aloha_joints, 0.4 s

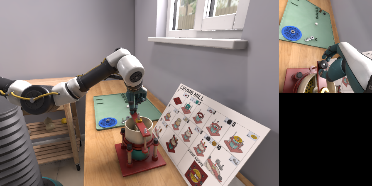R joints 62 40 58 57 -101 -54, 568 -492 191, 0 0 -100, 73 68 0, 31, tips 15 24 124, 24 70 125, 7 70 125, -10 40 66, -22 39 60. Torso joints 308. Base. Camera 229 -965 490, 58 73 -36, 79 -62 1
[1.079, 0.704, 1.012, 1.003, -1.769, -0.938, 0.33, 0.015, 0.024, 0.124, 0.024, 0.070, 0.125, 0.007, 0.070, 0.125, -0.010, 0.040, 0.066, -0.022, 0.039, 0.060, 0.308, 0.000, 0.000, 0.000]

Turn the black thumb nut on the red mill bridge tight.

[1.041, 0.714, 1.070, 1.007, -1.743, -0.864, 0.24, 0.015, 0.025, 0.124, 0.024, 0.064, 0.125, 0.007, 0.065, 0.125, -0.010, 0.041, 0.066, -0.021, 0.039, 0.059, 0.308, 0.000, 0.000, 0.000]
